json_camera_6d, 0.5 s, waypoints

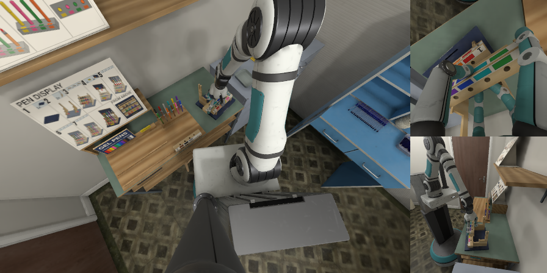R 65 -233 876, -10 28 95, -71 -69 13, 40, tips 0 -28 147, 92 -30 144, 16 23 146, -16 23 146, -98 -32 141. Base. Camera 1706, 0 -36 -93
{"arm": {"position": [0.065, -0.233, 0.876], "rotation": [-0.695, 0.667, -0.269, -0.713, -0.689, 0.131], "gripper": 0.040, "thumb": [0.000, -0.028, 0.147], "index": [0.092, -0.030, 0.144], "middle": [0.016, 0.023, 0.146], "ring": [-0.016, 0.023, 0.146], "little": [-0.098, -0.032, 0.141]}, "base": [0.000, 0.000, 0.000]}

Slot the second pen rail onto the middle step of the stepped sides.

{"arm": {"position": [0.081, -0.287, 0.909], "rotation": [-0.676, 0.686, -0.268, -0.731, -0.670, 0.129], "gripper": 0.025, "thumb": [0.000, -0.013, 0.140], "index": [0.089, -0.029, 0.145], "middle": [0.013, 0.013, 0.142], "ring": [-0.014, 0.011, 0.142], "little": [-0.100, -0.032, 0.140]}, "base": [0.000, 0.000, 0.000]}
